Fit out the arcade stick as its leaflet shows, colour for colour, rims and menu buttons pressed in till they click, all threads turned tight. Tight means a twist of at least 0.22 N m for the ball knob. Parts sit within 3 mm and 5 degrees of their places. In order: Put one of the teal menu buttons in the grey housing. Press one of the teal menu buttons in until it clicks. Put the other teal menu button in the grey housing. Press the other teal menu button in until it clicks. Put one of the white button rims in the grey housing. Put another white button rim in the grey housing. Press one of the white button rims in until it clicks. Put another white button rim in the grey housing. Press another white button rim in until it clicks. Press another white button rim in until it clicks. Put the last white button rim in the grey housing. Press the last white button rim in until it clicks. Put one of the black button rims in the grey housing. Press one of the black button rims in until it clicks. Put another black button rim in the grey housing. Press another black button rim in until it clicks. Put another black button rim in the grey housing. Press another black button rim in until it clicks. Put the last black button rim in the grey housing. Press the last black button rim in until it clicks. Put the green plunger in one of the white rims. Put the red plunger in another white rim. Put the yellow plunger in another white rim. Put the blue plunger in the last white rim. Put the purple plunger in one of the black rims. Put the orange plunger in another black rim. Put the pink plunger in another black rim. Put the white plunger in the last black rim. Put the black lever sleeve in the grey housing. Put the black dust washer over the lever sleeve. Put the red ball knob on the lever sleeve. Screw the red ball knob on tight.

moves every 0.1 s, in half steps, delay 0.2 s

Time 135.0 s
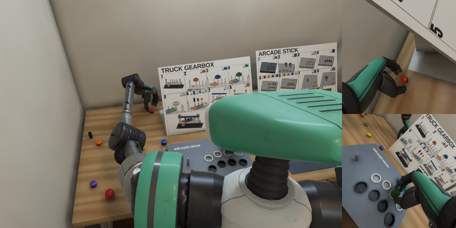C539 R553679417500600500450500587017t515531624i524563625m506562625r490543556l478542551e647631370 L473687497500600500450500413040t515481624i524426626m506425626r490460566l479461559e463644395

R500504498 L500510500
R499506496 L502520502500502500500
R498508498 L502528502
R500506500 L500524502
R502506502 L500520498
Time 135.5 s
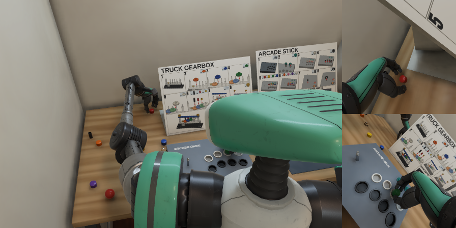C539 R552680417500600500450500587017t515531624i524563625m506562625r490543556l478542551e647632370 L473691498500600500450500414040t515481624i524426626m506425626r490460566l479461559e465644395

R502506502 L500512498
R500506500 L500506500
R500508500t500510497i499493498 L500504500
hold
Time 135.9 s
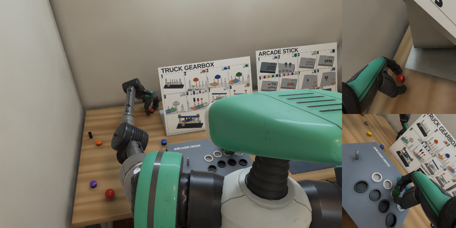C539 R553681417500600500450500587017t515531624i524563625m506562625r490543556l478542551e647632370 L473694498500600500450500414040t515481624i524426625m506425625r490460566l479461559e465645395

hold
hold
R500502500t500508498i499495499m500497499 L500496500t500496500i500502500m500503500
Rt500503500i500498500m500499500 L500490500t500490500i500508500m500508500
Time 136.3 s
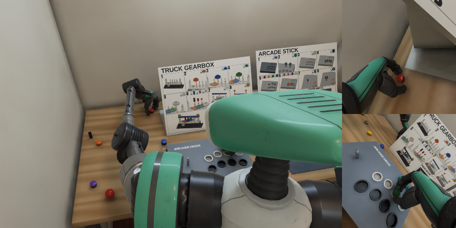C539 R553682417500600500450500587017t514530624i524563625m506562625r490543556l478542551e647633370 L473694498500600500450500414040t515481624i524426625m506426625r490460566l479461559e465645395

Rt500499500i500501500m500501500 L500488500t500487500i500512500m500512500
Rt500499500i500502500 Lt500488500i500512500m500512500
Rt500499499i500503499m500503500 Lt500497499i500502499m500502499
R500498500t500498500i500503500m500504501 Lt501493497i499502498m500502498r500500499l500500499
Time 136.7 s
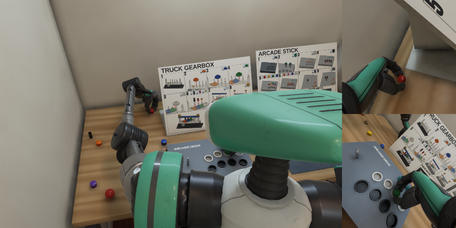C539 R553682417500600501450500587020t514528624i524564625m506562624r490543556l478542551e647633370 L473692498500600500450500414018t515470625i524437626m506437626r490460566l479461559e465644395

R500480500t500495500i500506500m500509501r500499501l500499501 Lt501488495i499503498m500503497r500500497l500500497
R500458500t501489501i500511501m500516501r500499502l500500503 Lt501488497i499505499m500505498l501500497
R500432500t501491500m500511500r500498506l500499504 Lt501490498r500500497
R500418498r500499504l501498506 L500492498t501491498i499506499r500500497l501499498
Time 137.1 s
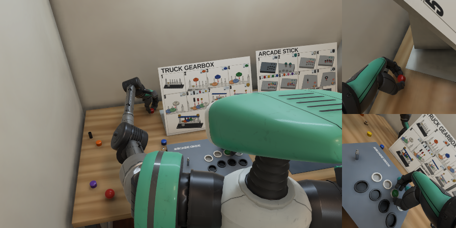C539 R553677417500600500450500587038t515521624i524573625m506575625r490542557l478542553e647631370 L473692498500600500450500414017t515468623i523436625m506436625r490460563l479461557e465644395

R498424498t500498500r500498506 L500476498l500500498
R498444498r500499505l500500502 L500460500r500500497l500500498
R500470500l500500502 L502450500r500500497l500500498
L500454500
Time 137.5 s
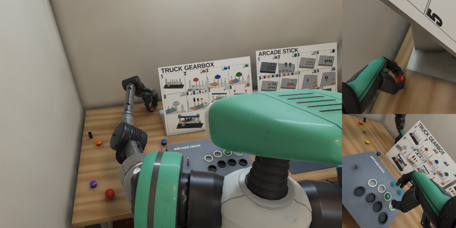C539 R552663417500600501450499587045t515517624i524576626m506577625r490540564l478540558e646625371 L473687498500600500450500414017t515468624i523436625m506436625r491460560l479460554e464644395

Rr500500501 L500470500r499499498l500499498
hold
Rl501499501
Lr500499499l500499499
